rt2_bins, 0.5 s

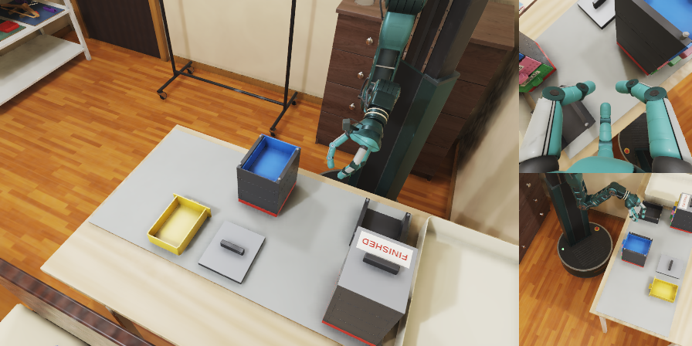R 420 235 160, 61 7 -79, -47 -77 -43, 37, tips 0 -27 152, 23 13 152, -23 13 153. Base. Camera 947 693 900, -33 -57 -76, -87 49 1

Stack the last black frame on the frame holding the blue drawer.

0 115 208 90 151 142 176 192 128 128 128 128 128 128 128 128 128 128 128 128
